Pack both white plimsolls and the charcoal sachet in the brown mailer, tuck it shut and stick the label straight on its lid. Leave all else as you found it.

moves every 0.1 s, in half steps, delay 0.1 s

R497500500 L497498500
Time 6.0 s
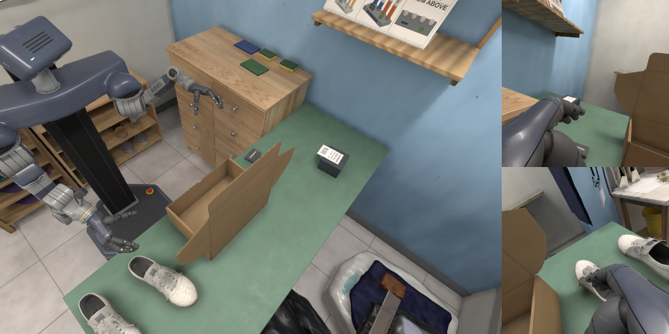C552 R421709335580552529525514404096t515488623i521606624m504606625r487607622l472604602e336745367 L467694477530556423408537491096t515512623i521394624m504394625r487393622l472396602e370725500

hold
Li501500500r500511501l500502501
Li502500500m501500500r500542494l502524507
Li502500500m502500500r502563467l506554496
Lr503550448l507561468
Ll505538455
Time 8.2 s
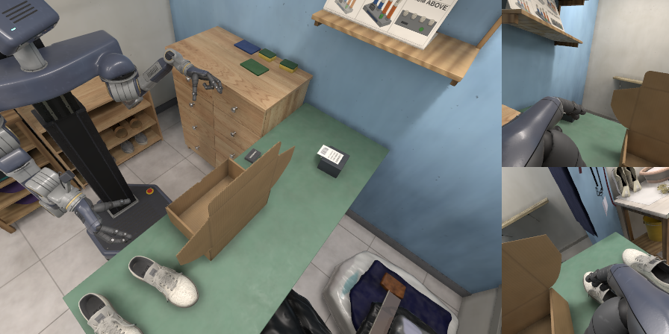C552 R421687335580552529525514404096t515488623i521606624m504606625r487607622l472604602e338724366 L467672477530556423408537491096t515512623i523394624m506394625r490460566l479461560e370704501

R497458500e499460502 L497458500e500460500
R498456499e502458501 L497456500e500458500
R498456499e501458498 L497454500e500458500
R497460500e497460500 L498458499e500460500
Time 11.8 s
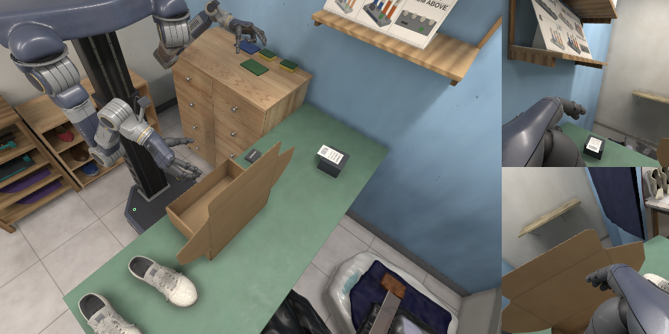C552 R471650371579552532529514405096t515488623i521606624m504606625r487607622l472604602e384687400 L512636515533556424408537487096t515512623i523394624m506394625r490460566l479461560e412667534

hold
hold
hold
hold
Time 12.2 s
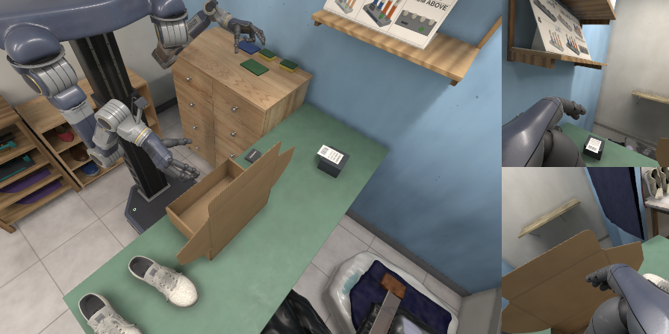C552 R470650370579552532529514405096t515488623i521606624m504606625r487607622l472604602e384687400 L510635514533556424408537487096t515512623i523394624m506394625r490460566l479461560e412667534

hold
hold
hold
hold
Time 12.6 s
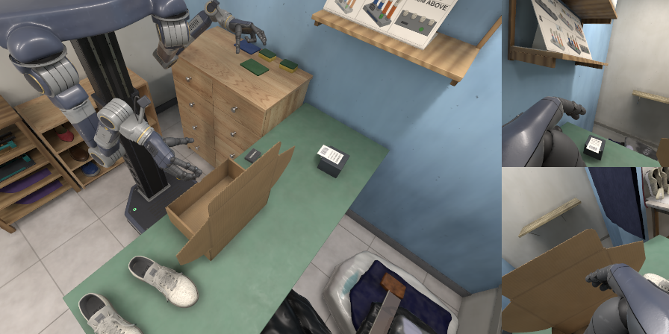C552 R471650371579552532529514405096t515488623i521606624m504606625r487607622l472604602e384687400 L511636515533556424408537487096t515512623i523394624m506394625r490460566l479461560e413667534

L498504499499500502500
L503516500498498506500
L504530498497496510500
L504542495497494513500
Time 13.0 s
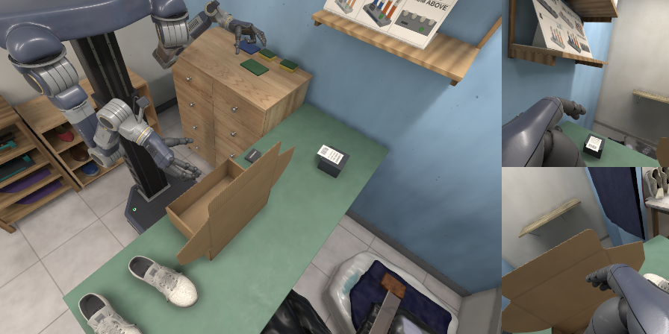C552 R471650371579552532529514405096t515488623i521606624m504606625r487607622l472604602e384687400 L512638515532556424407534485096t515512623i523394624m506394625r490460566l479461560e412667533

L506554492496492517500
L508566488495492522500e498516477
L509576484494492526500e499518473
L508584478494490529500e498518472
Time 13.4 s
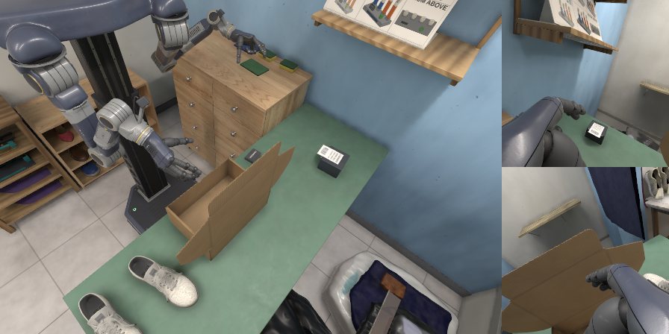C552 R470650371579552532529514405096t515488623i521606624m504606625r487607622l472604602e384687400 L514652512528557423404519479096t515512623i523394624m506394625r490460566l479461560e411671527

L506590471495490530500e497520469
L504592461497490531500e500522466
L503592453498492530500e501522462
L504590446498492530500e505522460
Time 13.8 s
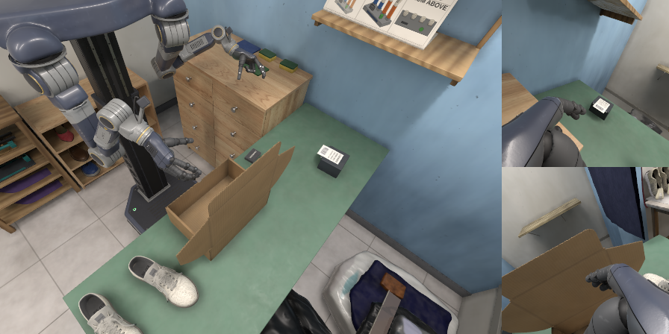C552 R471650371579552532529514405096t515488623i521606624m504606625r487607622l472604602e384687400 L515670506521559422404498472096t515512623i523394624m506394625r490460566l479461560e411675522

L505584439500492528500e509522458
L504576433502492525500e511522457
L507566427505494522500e516522456
L509552424507494519500e522522456
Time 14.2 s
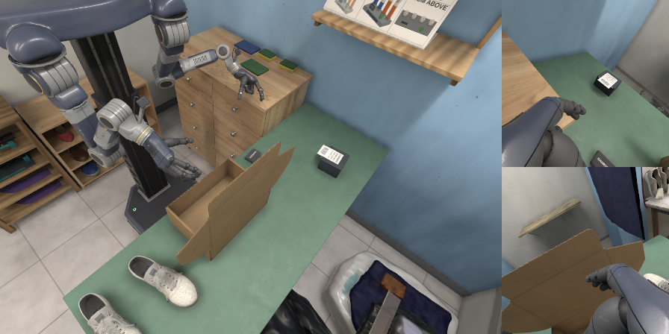C552 R471650371579552532529514405096t515488623i521606624m504606625r487607622l472604602e384687400 L517691491513562423409476466096t515512623i523394624m506394625r490460566l479461560e414681509

L514540425508494515500e525520455
L521526426511494509500e529520456
L522512427514496502500e531518458
L516502432521506494500e526514467
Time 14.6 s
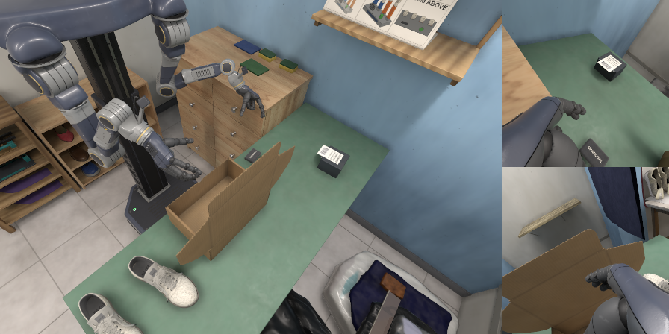C552 R471650371579552532529514405096t515488623i521606624m504606625r487607622l472604602e384687400 L520699476509567426413470461096t515512623i523394624m506394625r490460566l479461560e418684502

L504496440532520487500e520508480
L494494445540528484500e515504489
L492490451541530482500e512502492
L493482455538530480500e512502492
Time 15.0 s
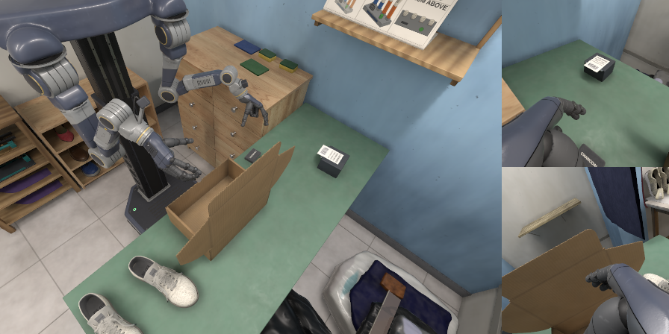C552 R471650371579552532529514405096t515488623i521606624m504606625r487607622l472604602e384687399 L522699463508581442407485467096t515512623i523394624m506394625r490460566l479461560e422686497

L494478458535528477500e509502492
L495476462532526477500e509504492
L496474468530522481500e511502493
L498472472525518479500e511502496
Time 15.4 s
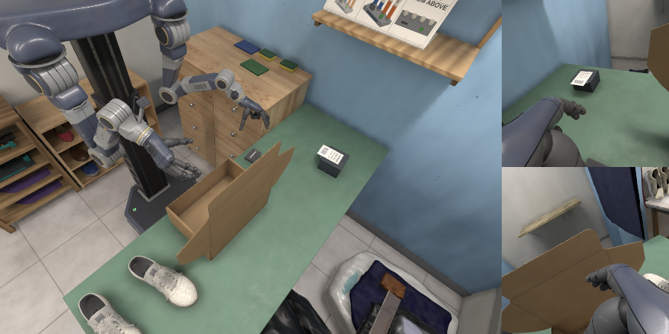C552 R470650371579552532529514405096t515488623i521606624m504606625r487607622l472604602e384687400 L521695454512593464401508487096t515512623i523394624m506394625r490460566l479461560e424687495

L497472476521516481500e508502496
L496474481519514484500e508502496
L497476485514510486500e508500496
L498482487512508489500
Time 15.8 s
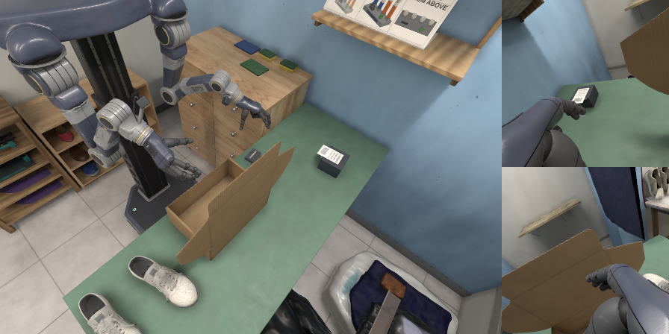C552 R470650371579552532529514405096t515488623i521606624m504606625r487607622l472604602e384687400 L521690449521595479403522502096t515512623i523394624m506394625r490460566l479461560e426687494

L496488492508506494500
L497492495504504495500
L498496499
hold
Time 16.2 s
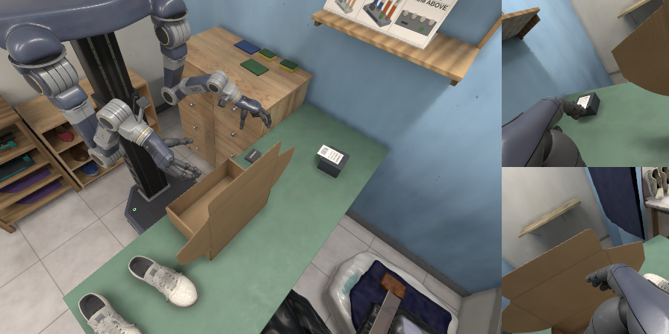C552 R470650371579552532529514405096t515488623i521606624m504606625r487607622l472604602e384687400 L521687447526595484404528508096t515512623i523394624m506394625r490460566l479461560e427687494

hold
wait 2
L496498502
hold
hold
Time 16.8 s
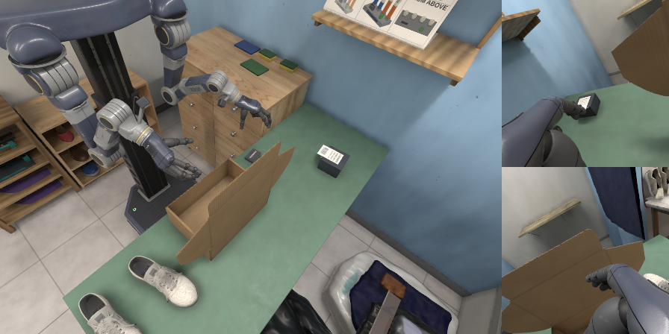C552 R470650371579552532529514405096t515488623i521606624m504606625r487607622l472604602e384687400 L521687447527595484404528508096t515512623i523394624m506394625r490460566l479461560e427687494

hold
R490504494497500503500
R479512482494502508500
R463520469487502515500
R451528459482502521500
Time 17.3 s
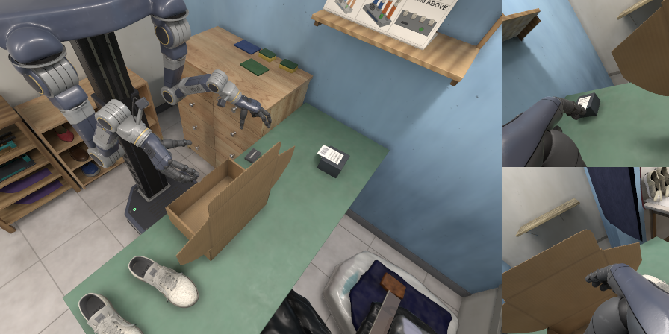C552 R468652369578555531528513405096t515488623i521606624m504606625r487607622l472604602e383687400 L521687447527595484404528508096t515512623i523394624m506394625r490460566l479461560e427687495

R443534447481504523500
R438536443479506524500
R438536443478506526500
R438538443477504527500
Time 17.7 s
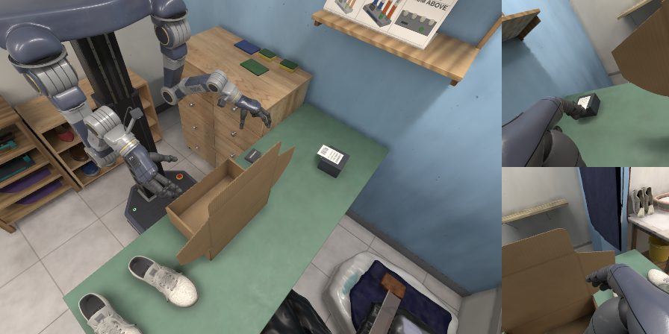C552 R456660357568571520524504403096t515488623i521606624m504606625r487607622l472604602e380688400 L521687447527595484404528508096t515512623i523394624m506394625r490460566l479461560e427687495

R438540443478504529500
R439538446478504526500
R439538446478506526500
R438538443478506526500
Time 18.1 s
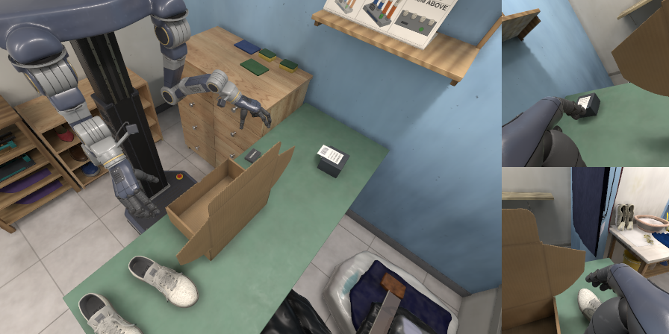C552 R442669344552585505522492403096t515488623i521606624m504606625r487607622l472604602e375688403 L521687447527595484404528508096t515512623i523394624m506394625r490460566l479461560e427687495

R440538444477504527500
R440540444477504527500
R443538447479506524500
R448534453482506521500
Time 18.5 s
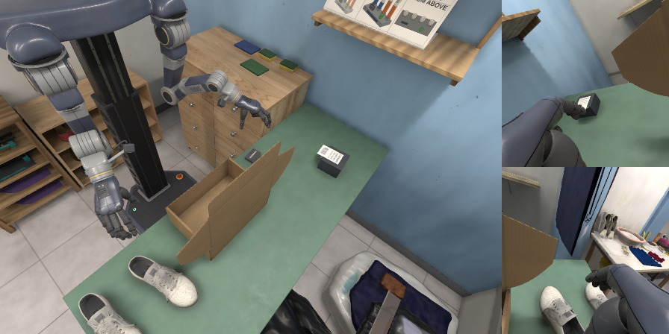C552 R429678330533594488521480404096t515488623i521606624m504606625r487607622l472604602e371689407 L521687447527595484404528508096t515512623i523394624m506394625r490460566l479461560e427687495

R462524468486504517500
R476514479489502509500
R488508490493500505500
hold
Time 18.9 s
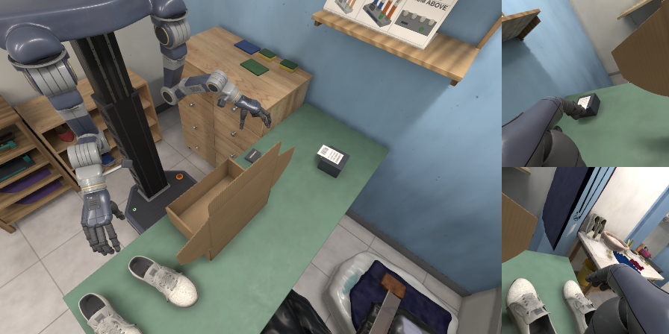C552 R420684322521595477522473406096t515488623i521606624m504606625r487607622l472604602e368689411 L521687447527595484404528508096t515512623i523394624m506394625r490460566l479461560e427687495

hold
hold
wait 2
R499496504
hold
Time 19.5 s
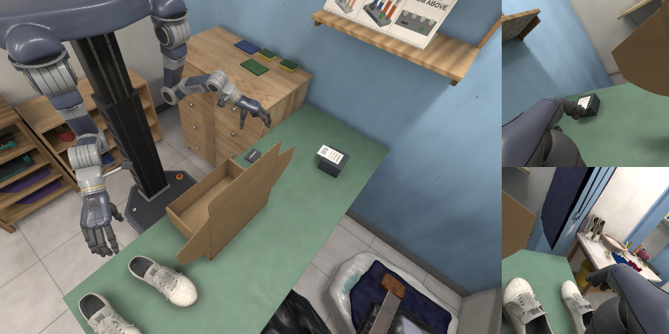C552 R419684321520595476522472407096t515488623i521606624m504606625r487607622l472604602e368689411 L521687447527595484404528508096t515512623i523394624m506394625r490460566l479461560e427687495

hold
hold
R501506498501504498500t500503501i500498501m500499500r500497500l500498501 L497508503504502501500
R504514495505510497500t500513503i500493502m500496500 L497516503509506502500
R511526491508516494500t500505501i500498501m500499500 L497530503513512503500
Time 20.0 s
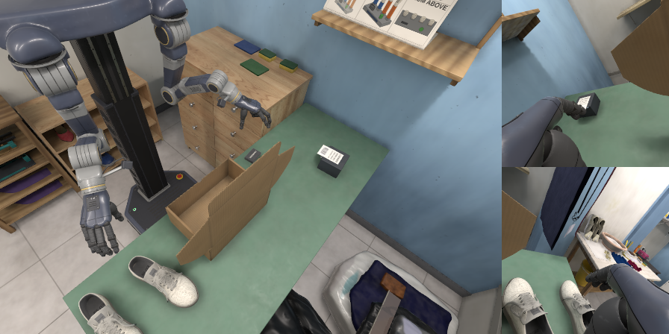C552 R419685321520595476521472406096t515488623i521605624m504606625r487606622l472604603e368688411 L521687447526595485404528509096t515512623i523394624m506394625r490460566l479461560e427687495

R514538486509522492500t500498500m500498500 L496542502519518506500
R516546482511528491500 L495550503523520507500
R518546481512530489500m500499500 L493554505525520508500
R520546480513530488500 L493554505525522508500
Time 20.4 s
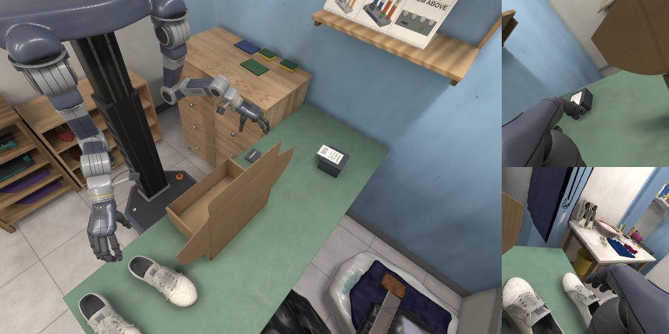C552 R423694318522596480501480402096t515491624i521603625m504603625r488604622l472602603e370689408 L520698448521598498406520526096t515512623i523394624m506394625r490460566l479461560e426687495

R518548481513530488500 L495554503525522508500
R518550481512530489500 L495554503523522507500
R518550481512530489500 L495554503523522507500
R517548483512528489500 L495548503522518505500
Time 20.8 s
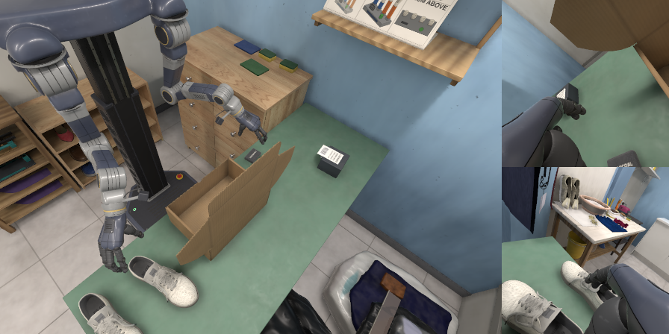C552 R427704314526595484480489403096t515490624i521603625m504603625r488604622l472602603e373688405 L519708449516598511410510542096t515512623i523394624m506394625r490460566l479461560e426687495

R517550483511524491500 L495536503517514504500
R517550486508518494500 L496524502512510502500
R516546490504512495500 L497512503506506502500
R511534493503506497500 L497504503502502501500
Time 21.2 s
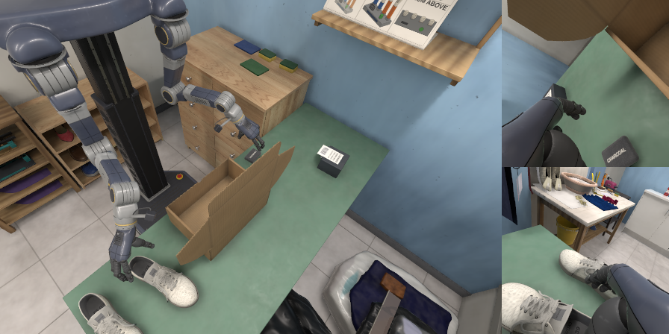C552 R432715310530594487462499408096t515490624i521603625m504603625r488604622l472602603e377688401 L518717450515596523415501553096t515512623i523394624m506394625r490460566l479461560e427687495

R507522498
R502510501
R499502502
hold
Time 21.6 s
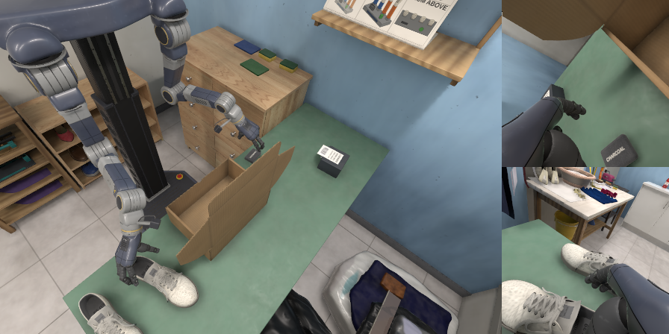C552 R434721309531594487459500409096t515490624i521603625m504603625r488604622l472602603e378688400 L518718450515596523416500554096t515512623i523394624m506394625r490460566l479461560e427687495

hold
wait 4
R503512497t500507501i500495500m500495500r500495500l500499501
R508528494
R513546490i500495500m500495500r500495500
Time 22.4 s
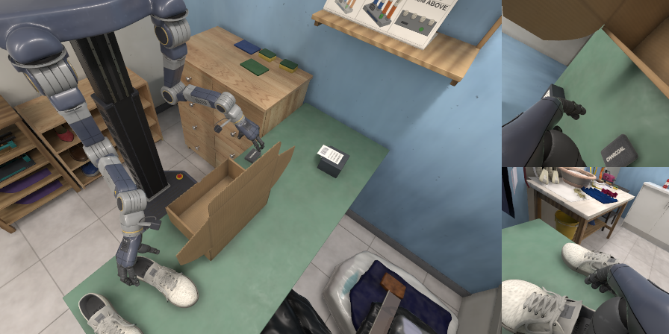C552 R434723308531594487460501409091t515494625i521599626m504600625r488601622l472602604e379688400 L518718450514596523416500554096t515512623i523394624m506394625r490460566l479461560e427687495

R519556490500498500500t500503500i500495500m500495500r500495500l500497502
R521560491t500503500i500495500m500495500r500495500l500497502
R516556493t500503500i500495500m500495500r500495500l500497502
R512542495t500503500i500495500m500495500r500495500l501497502
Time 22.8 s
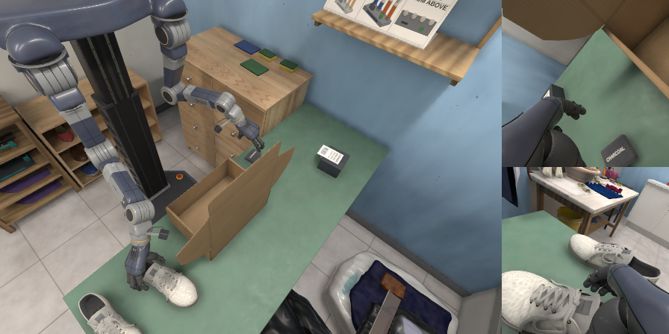C552 R439736306531594488460501408079t515499625i521593625m504594625r488594622l472599605e381687398 L518718450514596523416500554096t515512623i523394624m506394625r490460566l479461560e427687495

R508528499t500503500i500495500m500495500r500495500l501496502
R503512500t500503500i500495500m500495500r500495500
R500502500i500495500m500495500r500495500l500496502
Rt500503500i500495500m500495500r500495500l500496502
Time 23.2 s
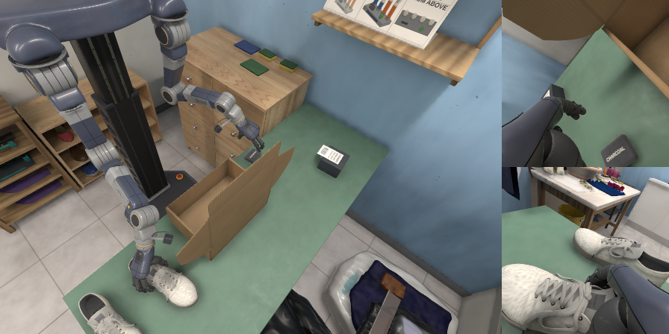C552 R440741305531594487460501408069t515503625i521586625m504587625r488587622l473594608e383687396 L518718450515596523416500554096t515512623i523394624m506394625r490460566l479461560e427687495

Rt500498500i500495500m500495500r500495500l499500500
Ri500495500m500495500r500495500l500501499
Ri500495500m500495500r500495500
Rt500498500i500495500m500495500r500495500l500501500
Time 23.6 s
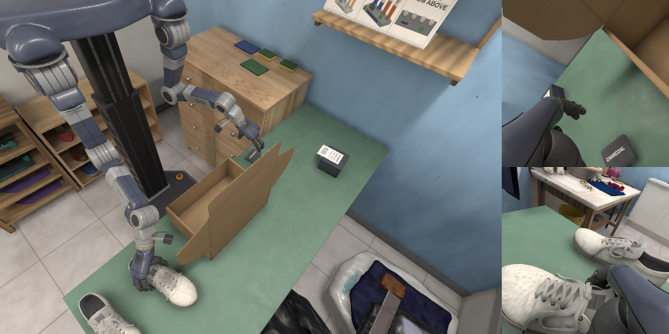C552 R440741305531594487460501408065t515501625i521580625m504582625r488582622l472593608e383687396 L518718450514596523416500554096t515512623i523394624m506394625r490460566l479461560e427687495

Ri500495500m500495500r500495500
Rt500498500i500499500m500495500r500501500
Ri500501500m500495500r500502500l500501500
Rt500503501i500497500m500499500r500499500l500499500
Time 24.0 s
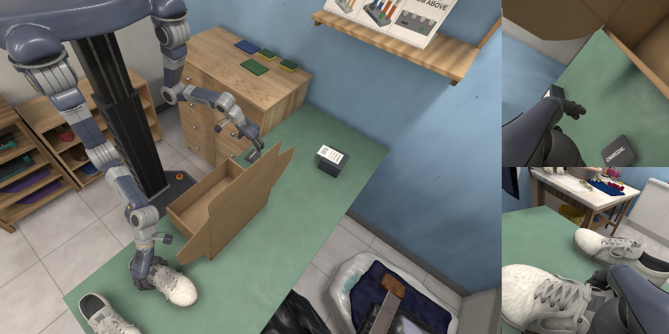C552 R440741305531594487460501408063t515499625i521577625m504577626r488580622l472594608e383687396 L518718450515596523416500554096t515512623i523394624m506394625r490460566l479461560e427687495

Rt501516501i500491499m500496499
Rt501528499i500485497m500493498r500496499l500498501
Rt501530498i500484497m500492498r500496499l500498501
Rm500491497r500496499
R499498502t502527497i499483496m500490497
R499496502t502527497r500496500
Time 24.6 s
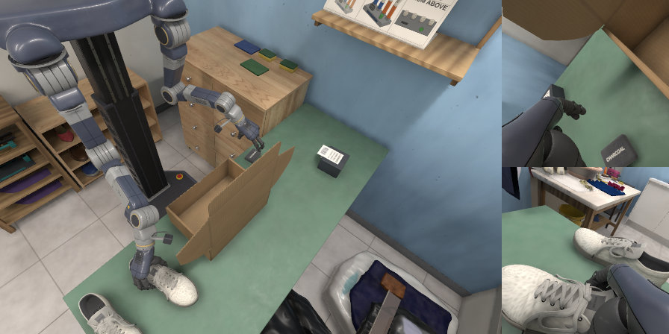C552 R440741305531594487461501408054t515506625i521574625m504575625r488577621l473589609e383687396 L518718450514596523416500554096t515512623i523394624m506394625r490460566l479461560e427687495

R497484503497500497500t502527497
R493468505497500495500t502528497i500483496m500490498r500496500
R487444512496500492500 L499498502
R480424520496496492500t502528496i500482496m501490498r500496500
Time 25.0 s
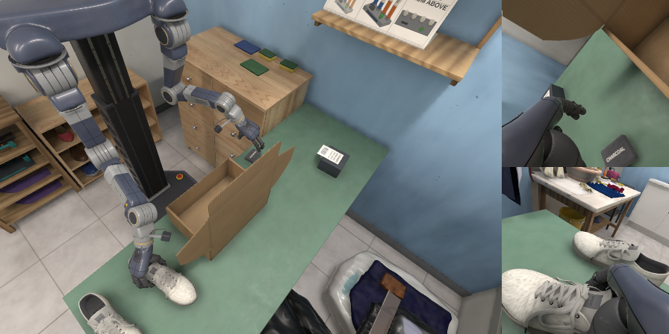C552 R439735307534593486461500408050t515508625i521572625m504572625r488574621l473589609e380687399 L518718450514596523416500554096t515512623i523394624m506394625r490460566l479461560e427687495

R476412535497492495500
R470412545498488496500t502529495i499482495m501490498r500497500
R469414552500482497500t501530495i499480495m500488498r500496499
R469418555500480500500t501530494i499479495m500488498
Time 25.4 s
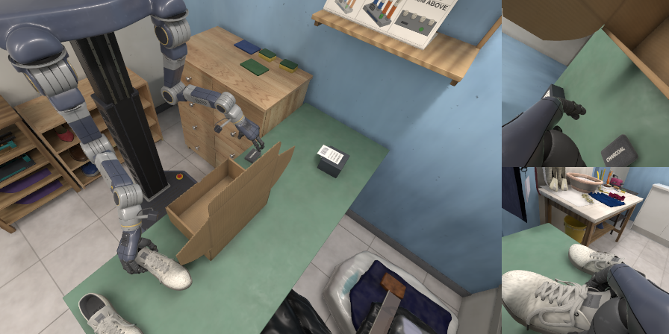C552 R434718314538592487467500406046t516510625i521570625m504571625r488572621l473589609e374688404 L518718450514596523416500554096t515512623i523394624m506394625r490460566l479461560e427687495

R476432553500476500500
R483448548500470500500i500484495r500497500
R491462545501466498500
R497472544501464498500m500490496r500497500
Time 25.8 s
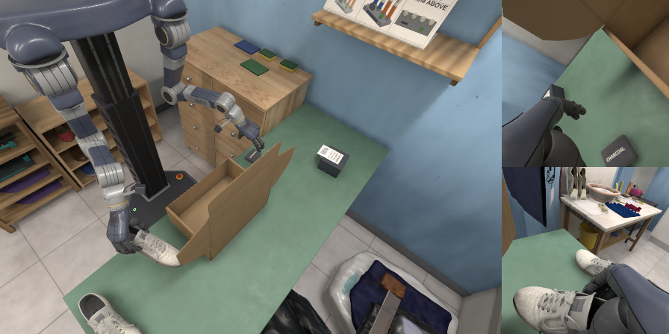C552 R430705326539592495487500401039t516513624i520565625m504568626r488570621l473589609e367689411 L518718450514596523416500554096t515512623i523394624m506394625r490460566l479461560e427687495

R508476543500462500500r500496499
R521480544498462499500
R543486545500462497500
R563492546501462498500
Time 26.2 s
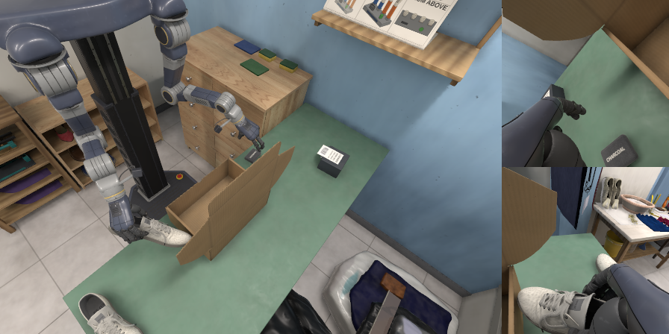C552 R433701335539592506515500401036t516515624i520564625m504566625r487568621l473589609e364688414 L518718450514596523416500554096t515512623i523394624m506394625r490460566l479461560e427687495

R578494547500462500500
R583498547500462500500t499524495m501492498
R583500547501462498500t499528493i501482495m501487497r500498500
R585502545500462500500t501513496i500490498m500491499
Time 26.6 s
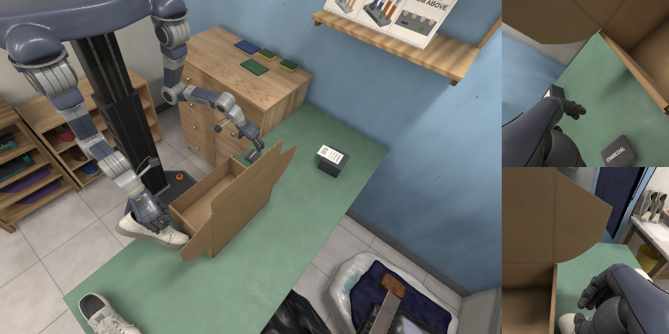C552 R453700347536592518546500411001t515538619i520550620m504558622r488566620l473589609e370689408 L518718450514596523416500554096t515512623i523394624m506394625r490460566l479461560e427687495

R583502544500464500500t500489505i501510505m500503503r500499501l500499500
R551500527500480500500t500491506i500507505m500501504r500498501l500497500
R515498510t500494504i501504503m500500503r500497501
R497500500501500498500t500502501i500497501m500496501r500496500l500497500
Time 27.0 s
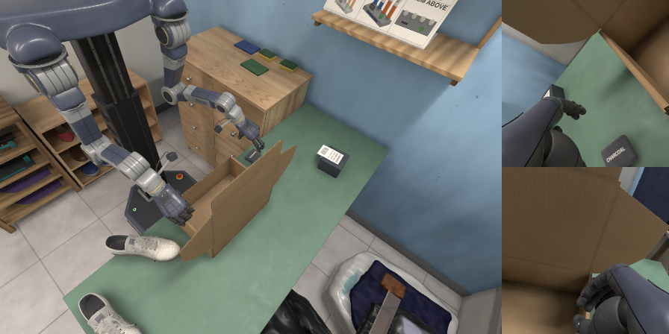C552 R465700353531592524560500420012t515531624i521557625m504557625r488565621l473586610e375688403 L518718450514596523416500554096t515512623i523394624m506394625r490460566l479461560e427687495

Rt500505500i500494500m500494500r500495500l500496500
Rt500505500r500495500
Rt500502500i500499500m500502500r500498500l499491500
R493500499500502500500t500492500i500513499m500517500r500508500l499489500
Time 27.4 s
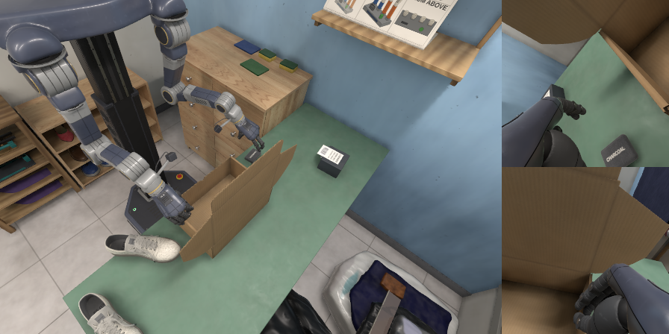C552 R464701353532592524560500420001t515536624i521551626m504551626r488559622l472580610e375688403 L518718450514596523416500554096t515512623i523394624m506394625r490460566l479461560e427687495

R484500497500504500500t500483500i500523500m500521500r500517500l500498500
R468500491499510502500t500476500i500529500m500527500r500522500l501511500
R452502486497516503500t500474500i500529500m500525500r500524500l500520498
R443502483500518503500t500473500i500527500m500526500r500522501l500522494
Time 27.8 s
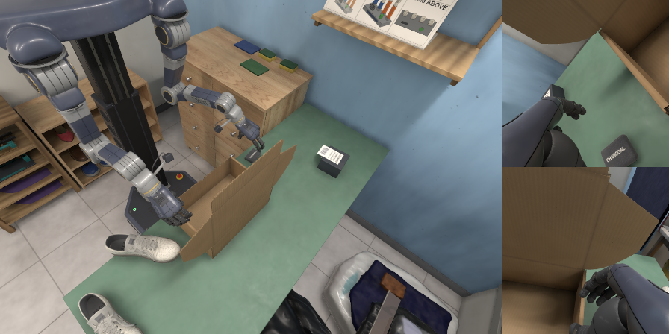C552 R458701351533592521554500416056t515512625i521582626m504582626r488582622l472587610e372689406 L518718450514596523416500554096t515512623i523394624m506394625r490460566l479461560e427687495

R439502482500520503500t500479499m500521499r500518500l500516494
R437504481499520504500i500509499r500512499
R439504480499520504500i500504499r500508499
R439504480499520504500m500502500
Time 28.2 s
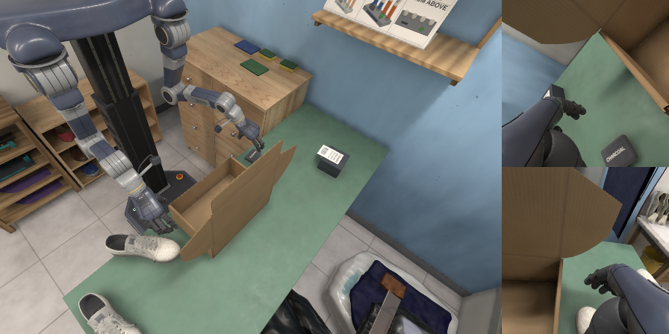C552 R445702346533593516541501409096t515491624i521601625m504602625r487602622l472601604e366688411 L518718450514596523416500554096t515512623i523394624m506394625r490460566l479461560e427687495

R437506481499520504500
R437508481497520503500i500501500
R440512481497520503500
R440514481499520504500
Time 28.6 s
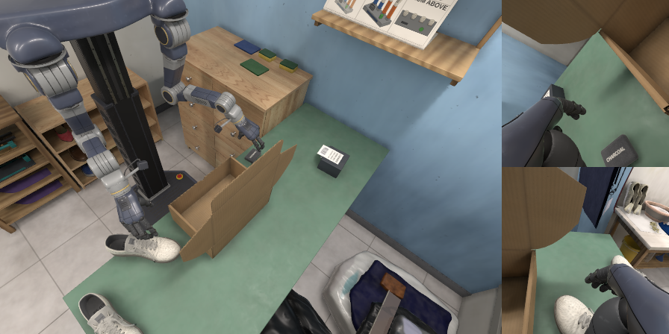C552 R433704342533594510528501404096t515491624i521604625m504603625r487604622l472601604e362688416 L518718450514596523416500554096t515512623i523394624m506394625r490460566l479461560e427687495

R440516481500520503500
R440518481500520503500
R442518482499520504500
R440518481497520503500
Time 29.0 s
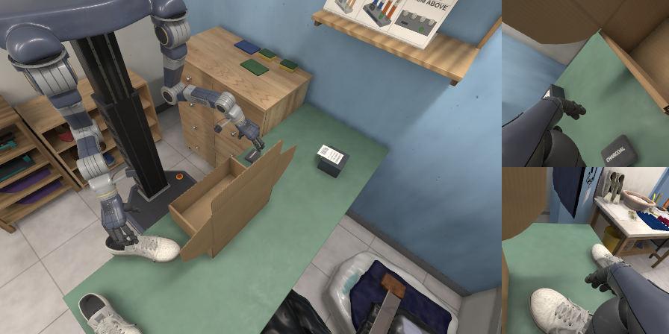C552 R418708337531595505511501401096t515491624i521603625m504603625r487604622l472601604e358686422 L518718450514596523416500554096t515512623i523394624m506394625r490460566l479461560e427687495

R442518482497520503500
R449522486499518504500
R461526488500514503500
R479530490499510502500
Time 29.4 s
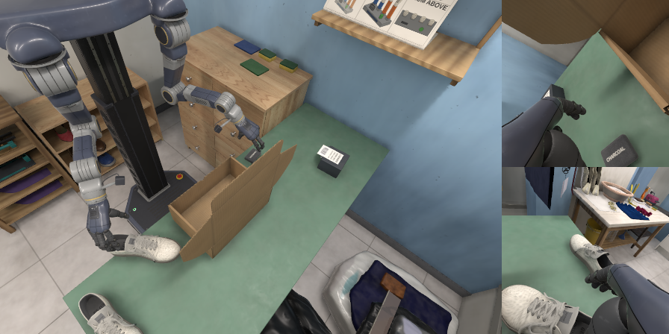C552 R408713333530595500498500400096t515491624i521603625m504603625r487604622l472601604e356685426 L518718450514596523416500554096t515512623i523394624m506394625r490460566l479461560e427687495

R495534496
R503530500
R504520501
R503510503
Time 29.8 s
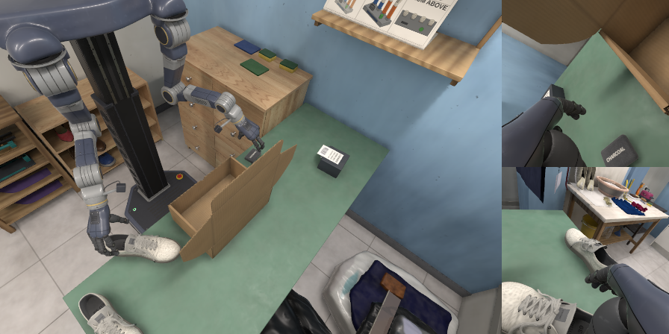C552 R408719332529596499496500400096t515491624i521603625m504603625r487604622l472601604e356685427 L518718450514596523416500554096t515512623i523394624m506394625r490460566l479461560e427687495

hold
hold
R504512501t500502500i500499500m500498500r500498500l500498501
R514528502500498500500t500507500i500496500m500495500r500495500l500496502
